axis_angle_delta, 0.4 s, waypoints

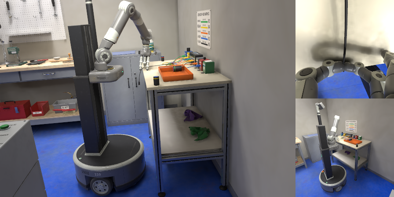R 298 394 867, -9 -14 -99, 7 -99 13, 0, tips 0 -12 158, 30 98 174, 0 6 159, -30 97 176. Base. Camera 694 -1805 1274, -17 94 -30, 99 15 -8

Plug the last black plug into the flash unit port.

position: 0.1 0.1 1.2; rotation: 0.91 0.38 0.15 0.3; thumb: 0.0 1.7 -1.2; index: 0.0 -0.4 0.2; middle: 0.0 -2.7 -2.0; ring: 0.0 0.0 0.0
base: 0.0 0.0 0.0
